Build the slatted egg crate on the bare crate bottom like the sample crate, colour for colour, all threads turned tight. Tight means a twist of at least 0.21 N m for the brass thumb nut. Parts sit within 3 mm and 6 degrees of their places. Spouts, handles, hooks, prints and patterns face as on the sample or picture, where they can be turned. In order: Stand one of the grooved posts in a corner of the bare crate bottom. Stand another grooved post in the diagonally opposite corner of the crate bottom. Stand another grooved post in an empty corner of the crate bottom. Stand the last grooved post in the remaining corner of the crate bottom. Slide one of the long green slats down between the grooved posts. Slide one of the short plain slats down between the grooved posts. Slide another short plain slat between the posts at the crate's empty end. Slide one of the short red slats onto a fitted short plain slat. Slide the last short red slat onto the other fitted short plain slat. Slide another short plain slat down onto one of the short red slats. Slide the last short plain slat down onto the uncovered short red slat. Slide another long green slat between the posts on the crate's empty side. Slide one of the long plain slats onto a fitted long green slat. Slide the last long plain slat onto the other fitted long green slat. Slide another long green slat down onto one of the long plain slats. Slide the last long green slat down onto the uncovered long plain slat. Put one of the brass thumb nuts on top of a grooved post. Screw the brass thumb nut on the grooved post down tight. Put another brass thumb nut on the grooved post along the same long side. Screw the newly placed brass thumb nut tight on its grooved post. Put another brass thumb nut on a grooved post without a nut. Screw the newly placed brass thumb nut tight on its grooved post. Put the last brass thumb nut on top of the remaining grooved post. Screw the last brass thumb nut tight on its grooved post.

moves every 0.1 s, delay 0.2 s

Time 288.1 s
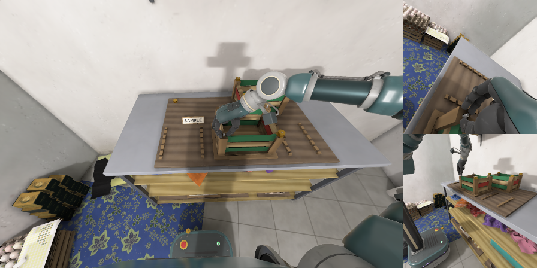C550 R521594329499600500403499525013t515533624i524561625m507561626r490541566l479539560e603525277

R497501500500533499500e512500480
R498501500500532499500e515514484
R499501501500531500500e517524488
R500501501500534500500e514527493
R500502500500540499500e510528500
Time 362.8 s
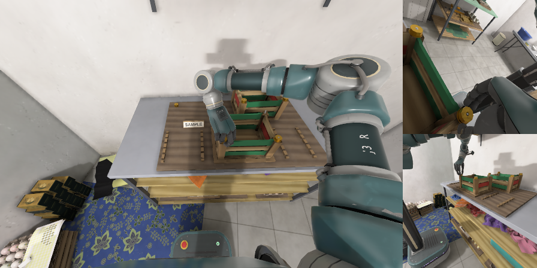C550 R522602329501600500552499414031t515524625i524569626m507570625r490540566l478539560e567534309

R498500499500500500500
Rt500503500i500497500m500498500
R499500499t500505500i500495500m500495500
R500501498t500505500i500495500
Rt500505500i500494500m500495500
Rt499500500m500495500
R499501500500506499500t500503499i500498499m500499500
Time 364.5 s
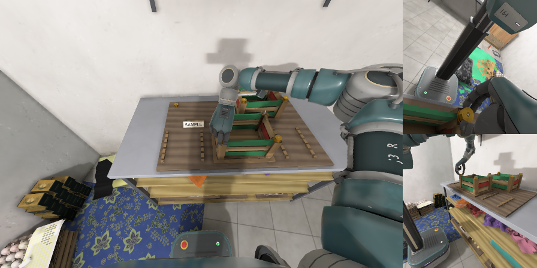C551 R522603329502600499451500413018t514530624i523563625m506564625r490540560l479539554e586535299

R498499499501552500500e543500457
R498499499500552501500t505522493r500501498l500501498
R498499498500551501500e533495457
R497499498501545500500
R497499499501538500500t505521493r499502499l500501499
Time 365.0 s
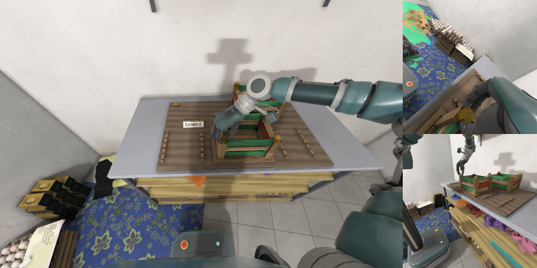C550 R522603328500600499400500491018t514530624i524563625m506564625r490541557l478541552e602532282

R497499499501534500500
R497499499500531500500
R497499499500530500500e513505481
R497499500500530499500e518520483
R498499500501531499500e518529486
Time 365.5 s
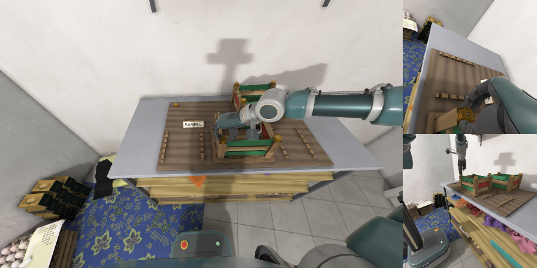C550 R522603329499600500416499554018t515530624i524563625m506564625r490543556l478542551e604524276

R499500500500535499500e513532492
R499500500500540500500e510530497
R499500500500545500500
R499500499499549499500
R498500499499551499500
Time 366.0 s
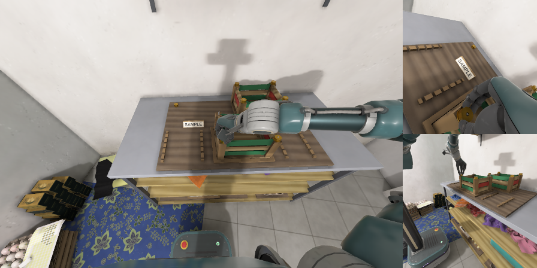C550 R522602329500600502466498594018t516530624i524563625m506562624r490543556l478542550e602534283

R498500499499552499500
R499500499500551499500e475500522
R499501499499549499500e476499517
R499501499499544500500e481488509
R499501500499538500500e486481503
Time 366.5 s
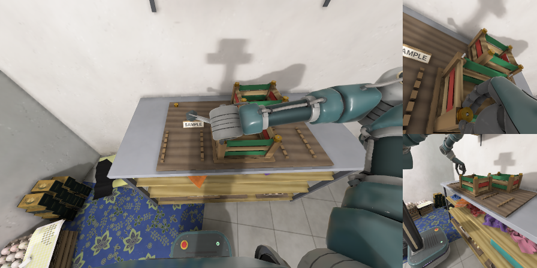C550 R521602329501600501555499583018t516530624i524563625m506562624r490543556l478542550e580533302

R499500500499530500500e494483498
R499500500500523500500e501487495
R500500500500514500500
R500500500500506500500e514496492
hold
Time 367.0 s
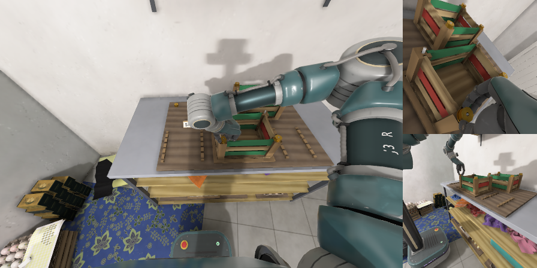C550 R522602329501600501592499540018t515530624i523563625m506562624r490543556l478542550e568525306

Rt503522492i498487496m500493497
Rt502521493i498488496
R499500500t501510497i499494498m500497499
Rt501500500i500501500m499500500
R498499500500495500500t500499500m500501500
R498499499500488499500t500499500i500502500m500502500
R498499499500478499500t500499500i500502500m501502500
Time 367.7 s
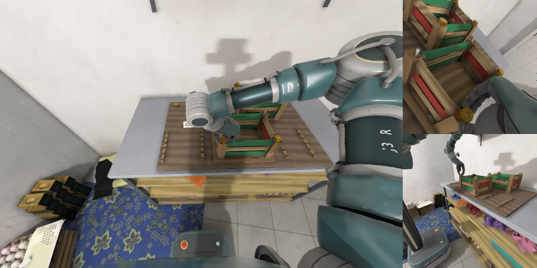C550 R522602329501600501592499538020t515528625i524564625m505563624r490543556l478542550e568524306

R498500499500469499500t500497500i500503500m500503500
R498500499500460500500t500496500i500504500m500506500r500499502l500499501e546497472
R499500499500454500500t500497500m500506500r500498506l501498505
R499499499501451500500m500503501r500499505l500498504e562504457
R499500499501450500500r500499503l501499506
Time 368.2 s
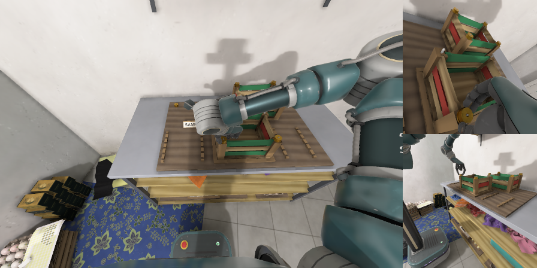C550 R522601329501600501559499581029t515524625i524568626m506568625r490542557l478541551e580522299

R498500500501450500500r500498504e563515446
R498500502501450500500l501499504
R498499502501454501500l500500502e547516448
R498500501501460501500r500500502e534507457
R497501501501464501500l500500501
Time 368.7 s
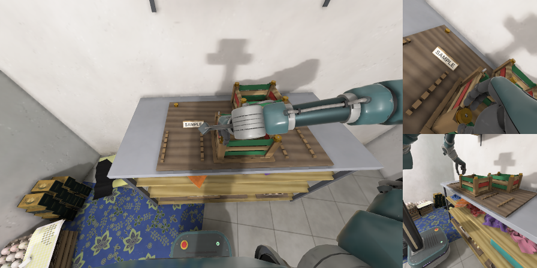C550 R521601329501600502471498596031t515524625i524570626m506570625r490539564l479539558e600525281

R496501500500467501500r500501501
R497501499500470501500r500501501e516512480
R498500499500471500500e518525484
R498501498500470500500
R499502497500467500500
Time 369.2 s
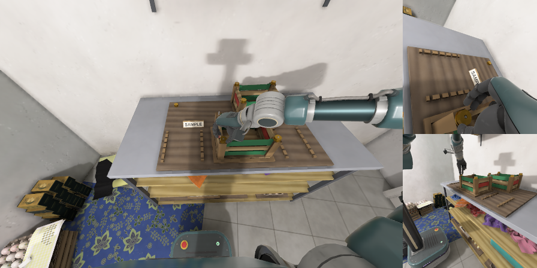C550 R521601329499600502420498560032t515523625i524570626m506570625r490540566l478539560e604526276

R498501497500464500500
R498501498500461499500
R498501499500456499500e495519513
R498502499500451499500
R498502499500449499500e482510523
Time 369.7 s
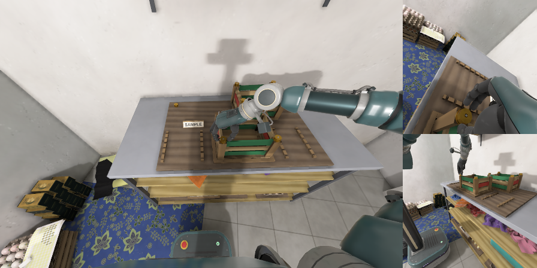C550 R521602329499600500400499499031t515523625i524570626m506570625r490540566l478539560e601535284

R499501499500449499500
R499500500500449499500e476506523
R499501500500449499500e475504521
R499501500501449499500e475500518
R499502499501450499500
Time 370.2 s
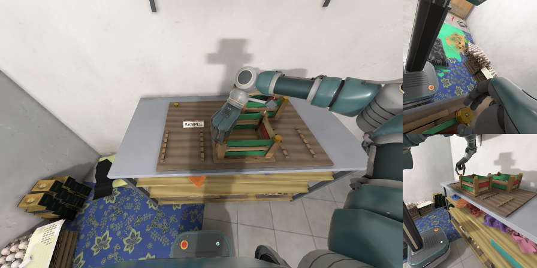C550 R522602329501600499442500419031t515523625i524570626m506570625r490540566l478539560e585538300

R499502499500452499500e481499511
R499502500500457499500
R498501500501463499500
R499501499501470500500e500494499
R499501499501477500500e502488497
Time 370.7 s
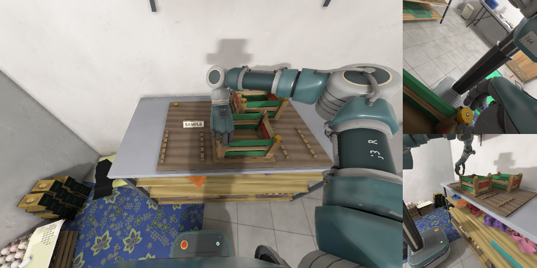C551 R522602329501600499524499403031t515523625i524570626m506570625r490540566l478539560e570537308

R499500499501484499500e506488495
hold
R498501500500498500500
R499501500
hold
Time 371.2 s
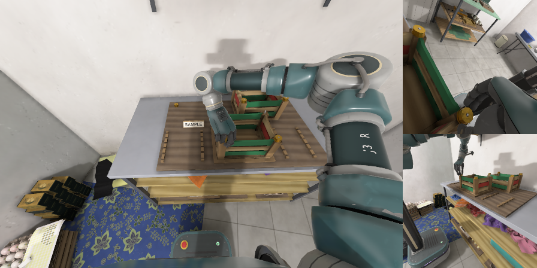C550 R522602329502600500552500415031t515523625i524570626m506570625r490540566l478539560e567533309

hold
Rt500502500i500498500m500498500
Rt500506500i500495500m500495500
Ri500495500m500495500
R499501500500501499500t500505500i500494500m500495500
R499501499500507499500t500505500i500495500m500495500
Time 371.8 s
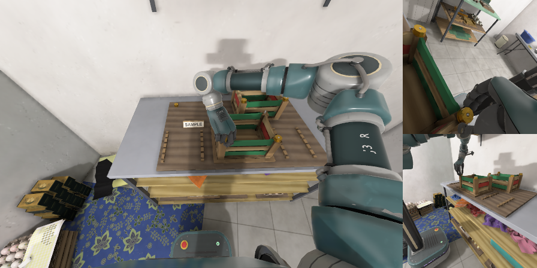C550 R522602329501600500553500415023t515528625i524566626m506566626r490540566l478539560e567533309

R499500499500514500500t500508498i500496499m500496499r500500499l501500499
R499500500500522500500t501516495i499493498m500494497r500500497l501500497e524503490
R499501500500528500500t503522492i498491496m500491495
R499500499500535500500t504520493r500500497e531504486
R499500499500542500500t505520493i498490496m500490495r500500497l501501497
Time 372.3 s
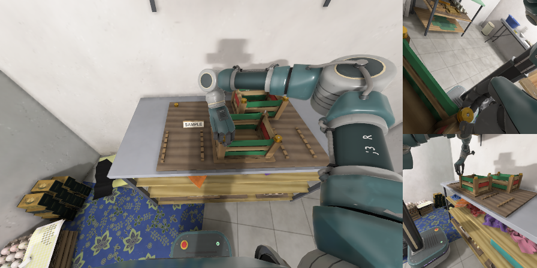C551 R522602329502600500524499403019t514530624i524564626m506564625r490540563l479539557e570534308

R499500499501547500500e542503477
R499500499501550500500t504520493m500489495r500500497
R499500499501551501500r500501497l500500498e547501467
R499500499500552501500
R499500499500552500500t504520493r500501497l500500498e546501459
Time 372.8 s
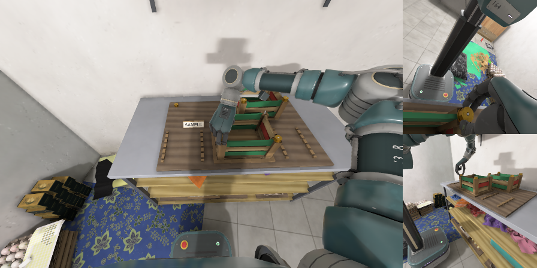C551 R522603329501600499442500419019t514531624i524564625m507565625r490540560l479540554e586534298

R499499498501552500500
R498499498501552500500e539496455
R498499498500551501500t505520493i498489497r500501499l500501499
R497499498500544501500e524491464
R497499499501537500500
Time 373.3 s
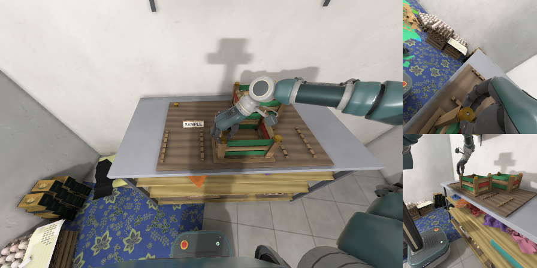C550 R522603328500600499400500502019t514531624i524564625m507565625r490541557l479540552e602530282

R496499499501534499500r499501499l500501499
R496499499501531500500
R496499499500528500500e511500483
R496499500500527499500e517517485
R498499500501528499500e521528485
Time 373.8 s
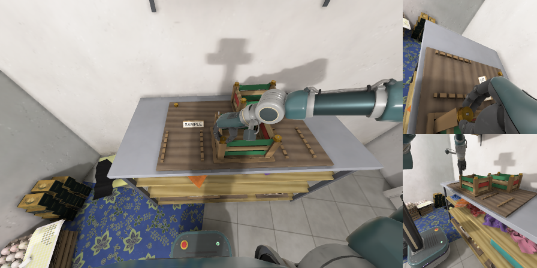C550 R522603329499600500419499559019t516530624i524564625m507564625r490542556l478542551e601519276

R499500500501533499500e519533489
R499500500500539499500m499492497r500501500e513535497
R499500500499544500500
R499500499499548500500
R498500499499551499500
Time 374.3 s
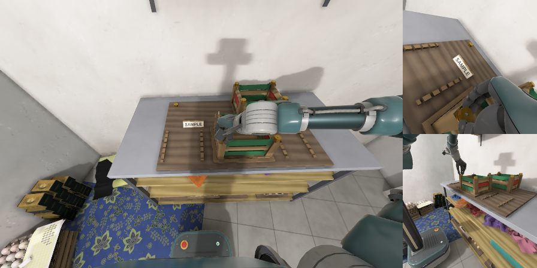C550 R521602329500600501471499596018t517530624i524564625m506561624r490543556l478542551e601531283

R498501499499553499500
R498501499499552499500t502521492i498489496m500494497e472495523
R498501499499550499500e473493518
R499500500500546499500
R499500500500539500500e493503505
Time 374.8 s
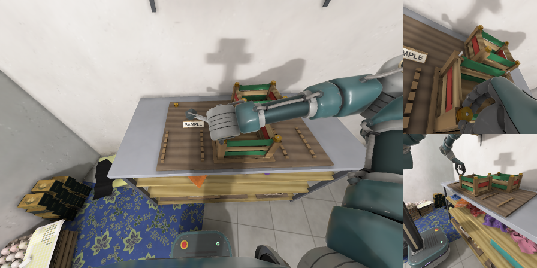C550 R522602329501600501560499580018t516530624i524564625m506562624r490543556l478542551e579528302

R500501500499531500500e497496500
R500500500499524500500e502491496
R500500500499517500500
hold
hold
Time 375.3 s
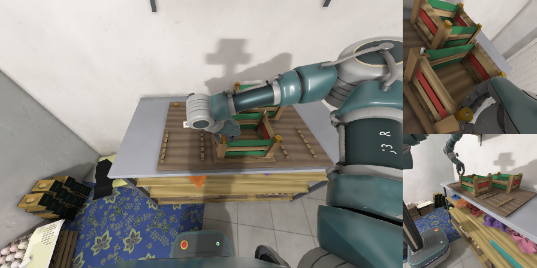C550 R522602329501600501592498539018t515530624i524563625m506562624r490543556l478542551e569526306

R499500500t503518495i499492498m500496499
R497500500500499500500t501507498i499497499m500498499
R497499500500492500500t500499500i500501500m500501500
R498499500499483500500i500501500
R498499499499472500500t500498500i500501500m500501500e535494481
R498500499500463500500t500498500i500502500m500502500
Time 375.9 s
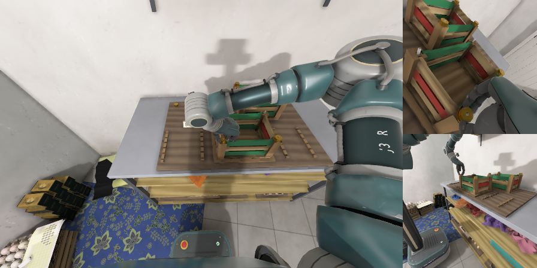C550 R521602329501600501590498544021t515528624i524565625m506563624r490543556l478542551e569526306

R498500499501455500500t500497500i500503500m500503500e552498468
R499500499501450499500i500502500m500502499
R499500499501448500500e566508451
R499500500500448500500t500499500i500501500m500502500r500499502l500499501
R499500501501449500500t500499500m500502501r500498506l501498505e560516443
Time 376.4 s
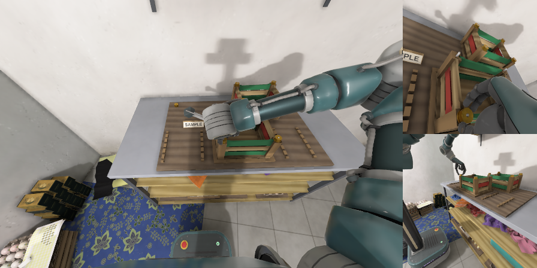C550 R521602329502600502532498595027t515525624i524568625m506567624r490543556l478542551e587524294

R498500502501451501500i500501500r500498504l500498504
R497500501501457501500i500501500e539507453
R498500501501464501500r500500502l500500502
R497501500500468501500
R497501500500470501500r500500502
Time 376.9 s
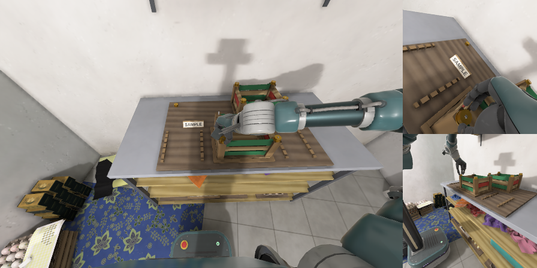C550 R521602329500600503448498585030t515524624i524569625m506569625r490541560l478540555e602525278

R497501499500471500500r500500502l501500502e518519482
R498501498500471500500r500500502e518532486
R499502497499471500500e516536489
R498501498500466499500t499502500r500499501l500500501e512540495
R498501498500460499500t499501500r500499501
